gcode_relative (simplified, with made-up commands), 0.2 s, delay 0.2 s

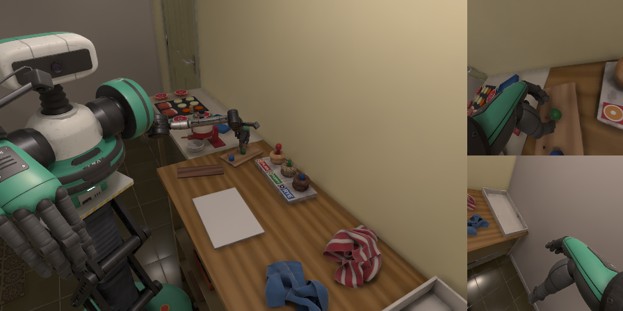R 448 -262 537, 0 0 -100, 100 0 0, 96, tips 15 -12 123, 21 106 124, 4 106 125, -13 107 122, -28 104 102. L 159 745 68, -1 2 -100, 20 -98 -2, 43, tips 15 -18 124, 24 -75 126, 6 -76 125, -9 -40 66, -21 -39 60. Base. Camera 785 -367 841, -44 71 -55, 85 53 0

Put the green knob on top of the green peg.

T2 G91 G1 X1.6 Y-1.5 Z-19.3 A0.0 B0.0 C0.0 S37.0
T2 M100 (thumb) -0.4 -1.9 -0.5
T2 M100 (index) -0.1 2.0 0.3
